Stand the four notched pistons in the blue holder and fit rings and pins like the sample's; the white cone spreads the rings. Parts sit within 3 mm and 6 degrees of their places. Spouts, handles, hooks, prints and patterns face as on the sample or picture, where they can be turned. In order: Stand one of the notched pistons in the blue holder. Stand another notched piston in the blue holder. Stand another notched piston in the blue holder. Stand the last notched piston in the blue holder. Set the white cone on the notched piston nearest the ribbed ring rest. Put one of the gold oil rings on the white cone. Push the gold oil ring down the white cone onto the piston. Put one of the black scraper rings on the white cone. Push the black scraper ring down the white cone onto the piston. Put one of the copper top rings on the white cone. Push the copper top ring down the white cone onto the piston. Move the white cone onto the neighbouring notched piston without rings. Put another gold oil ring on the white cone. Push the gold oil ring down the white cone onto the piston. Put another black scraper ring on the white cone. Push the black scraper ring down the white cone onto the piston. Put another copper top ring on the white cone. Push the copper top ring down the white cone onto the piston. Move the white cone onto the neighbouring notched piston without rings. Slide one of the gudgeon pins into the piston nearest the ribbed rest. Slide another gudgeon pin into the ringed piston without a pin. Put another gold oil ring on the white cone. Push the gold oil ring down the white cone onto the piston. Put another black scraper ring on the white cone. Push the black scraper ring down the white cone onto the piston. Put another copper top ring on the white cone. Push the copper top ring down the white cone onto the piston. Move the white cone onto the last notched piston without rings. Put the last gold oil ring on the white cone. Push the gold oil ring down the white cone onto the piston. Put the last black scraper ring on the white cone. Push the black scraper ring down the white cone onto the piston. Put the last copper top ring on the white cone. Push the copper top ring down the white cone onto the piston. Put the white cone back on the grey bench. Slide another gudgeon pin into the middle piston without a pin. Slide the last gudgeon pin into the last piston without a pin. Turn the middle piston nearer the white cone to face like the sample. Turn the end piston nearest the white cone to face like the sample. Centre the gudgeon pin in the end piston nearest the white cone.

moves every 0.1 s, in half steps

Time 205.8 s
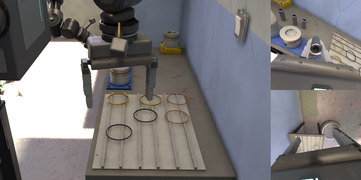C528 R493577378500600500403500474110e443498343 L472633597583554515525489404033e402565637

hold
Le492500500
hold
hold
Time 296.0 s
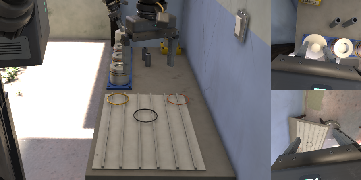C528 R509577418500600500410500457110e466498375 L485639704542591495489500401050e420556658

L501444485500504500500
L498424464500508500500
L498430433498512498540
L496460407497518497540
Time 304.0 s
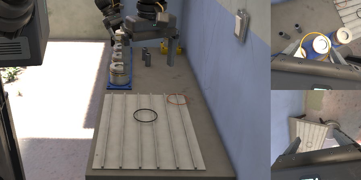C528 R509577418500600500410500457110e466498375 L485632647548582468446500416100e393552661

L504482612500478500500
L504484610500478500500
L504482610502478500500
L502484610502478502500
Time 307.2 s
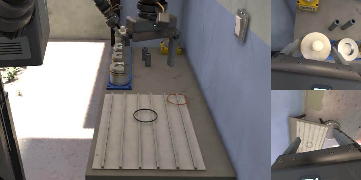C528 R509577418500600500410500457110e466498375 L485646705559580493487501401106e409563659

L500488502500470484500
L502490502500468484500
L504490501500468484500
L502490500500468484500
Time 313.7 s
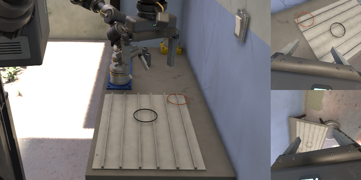C528 R509577418500600500410500457110e466498375 L508649558547578460432503427109e443580642

L513520389501522506500
L512520387503522505500e581516421
L512520387503524503500e576514416
L513520389501524504500e567516414
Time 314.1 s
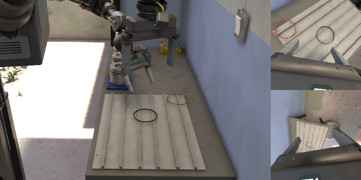C528 R509577418500600500410500457110e467498375 L511653534537581454420502440109e460584626

L513522391501522504500e560516411
L512526397501520504500
L509532412503516503500
L505536446500510502500
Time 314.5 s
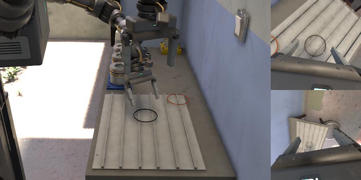C528 R509577418500600500410500457110e466498375 L514659514528582450413500451109e471588607

L501536475
L499522496500502500500
L500508502
hold
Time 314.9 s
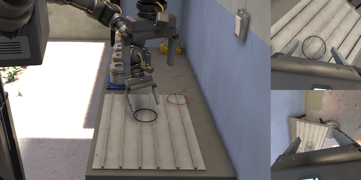C528 R509577418500600500410500457110e466498375 L514664512527582450412500452109e472591603

hold
L500512500
L500526500
L500534500
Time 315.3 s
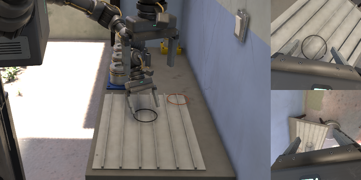C528 R509577418500600500410500457110e466498375 L514667512527582450412500452109e471592603

L500536500
L500532500
L500524500
L500512500
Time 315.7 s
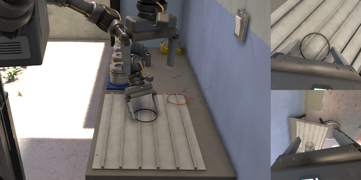C528 R509577418500600500410500457110e466498375 L514673512527582450412500452109e470596601

hold
hold
L498500502500500500490
hold
L500500500
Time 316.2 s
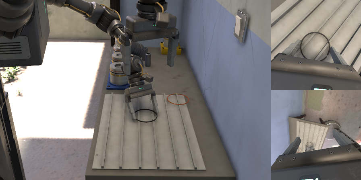C528 R509577418500600500410500457110e466498375 L514674513527582450412500452100e470596601

hold
hold
hold
L500478502
L499454506500498500500
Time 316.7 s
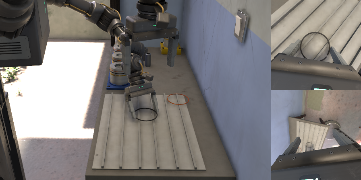C528 R509577418500600500410500457110e466498375 L514671513527582450412500452100e470595602

L498428521500492500500
L494418540500486500500
L493424569500478500500
L491444590500472500500
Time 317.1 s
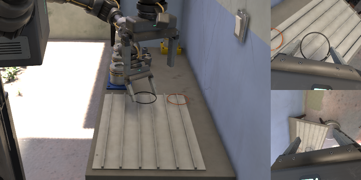C528 R509577418500600500410500457110e466498375 L513655523534582454419500441100e469587612

L490462605500468500500
L489476611500464500500
L488482613500462500500
L486482614500464500500
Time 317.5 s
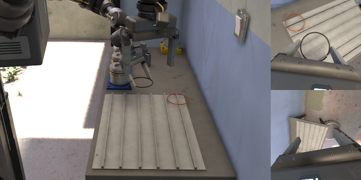C528 R509577418500600500410500457110e466498375 L510650547545582464437500422100e458583628

L488482613500464500500e441472568
L488482613500462500500
L488482615500462500500
L486482614500462500500
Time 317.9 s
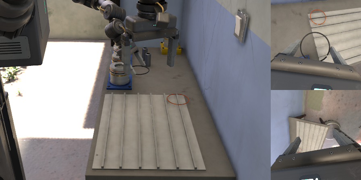C528 R509577418500600500410500457110e466498375 L507645571553582477461500408100e445577642

L486482614500462500500
L486482614500464500500
L486480614500464500500
L484480616500464500500e440460534
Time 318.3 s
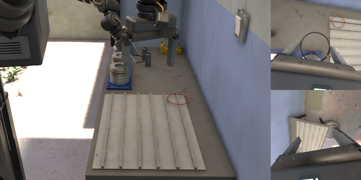C528 R509577418500600500410500457110e466498375 L503641596557582492487499401100e430571651

L484482616500464502500e443462531
L486482616502464500500
L486482614502464500500
L484480614500464500500
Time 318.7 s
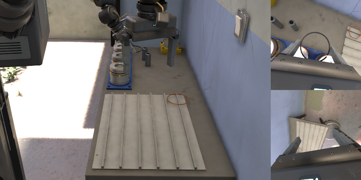C528 R509577418500600500410500457110e466498375 L500638620557582508514500401100e418564657

L484480614500464500500
L482480616500462500500
L482480613500462500500
L482480614500462500500
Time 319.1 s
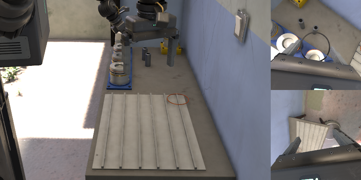C528 R509577418500600500410500457110e466498375 L496633644553582522540499408100e408560660

L482480614502464502500
L482482614502462502500
L482482613500462500500
L482480613500462500500
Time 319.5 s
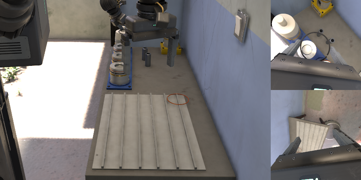C528 R509577418500600500410500457110e466498375 L491630669544582536564499423100e403557661

L480480615502462500500e498488500
L482480613502464500500e502488502
L480482613500464500500e508490500
L479488611500464500500
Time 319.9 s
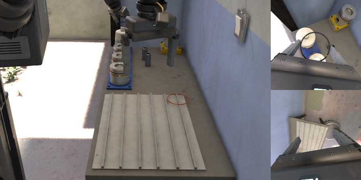C528 R509577418500600500410500457110e466498375 L487626693533582546582499443100e403555661

L484514594502468500500
L487542572502476502500
L493550542502486502500
L497544515
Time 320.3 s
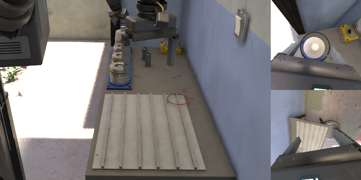C528 R509577418500600500410500457110e466498374 L484632706525582551590500456100e408557660

L500524500
hold
hold
hold
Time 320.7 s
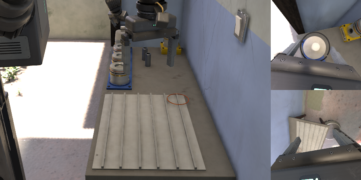C528 R509577418500600500410500457110e466498375 L484635706525582552590500456100e409558660

hold
hold
L498514500
L498526498
L498536498
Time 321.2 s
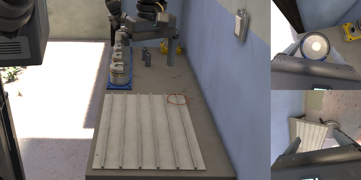C528 R509577418500600500410500457110e467498375 L484639706525582552590500456100e409559660

L500538500
L500538500
L500532498500500500506
L498518500
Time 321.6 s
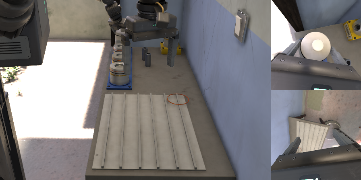C528 R509577418500600500410500457110e466498375 L484646706525582552590500456105e411563659

hold
L500500500
L500498500500498500500
L500494500500488500500
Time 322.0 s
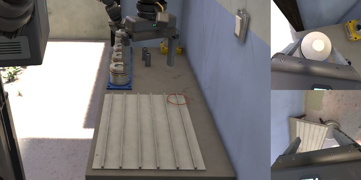C528 R509577418500600500410500457110e467498375 L484646706524582552590500457106e411563659

L501490504500476500500
L503488503500466500500
L503486503500464500500
L501488504500468500500
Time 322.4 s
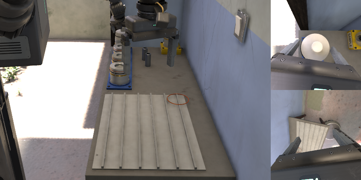C528 R509577418500600500410500457110e466498375 L484644707512582556598500479106e418564657

L499490504500472500500
L498494502500484500500
hold
hold
L500500500500500500490
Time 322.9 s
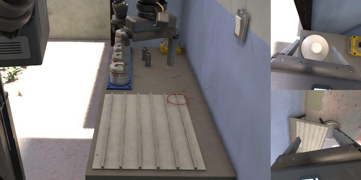C528 R509577418500600500410500457110e467498375 L484643708507582557599500489106e423565656

hold
hold
hold
L498502500
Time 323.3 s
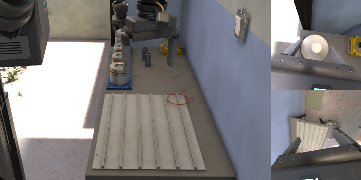C528 R509577418500600500410500457110e467498375 L484643708507582557599500489096e423565656

L498516500
L498532500500500500503
L500540500
L500544498
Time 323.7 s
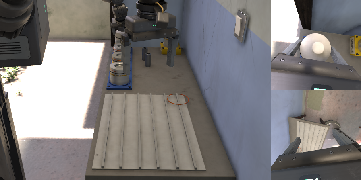C528 R509577418500600500410500457110e467498375 L484647708507582557599499489099e424567655

L502552498
L500560498
L500564498
L502550502
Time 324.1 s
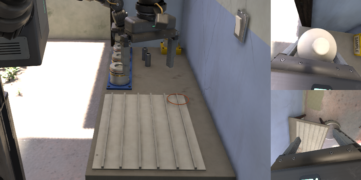C528 R509577417500600500410500457110e466498374 L484654707507581558599499489099e425570654

L502524502
L500500500500500500500
hold
hold
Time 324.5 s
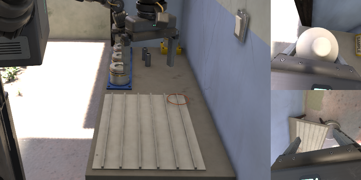C528 R509577418500600500410500457110e466498375 L484656707506581558599500489099e426571653

hold
hold
L500500500500500500510
hold
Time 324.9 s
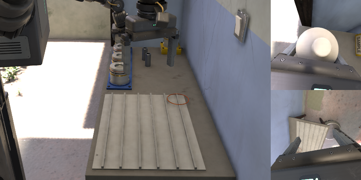C528 R509577418500600500410500457110e466498375 L484656708506581558599500489103e426571653

R500502500
hold
hold
L500484500
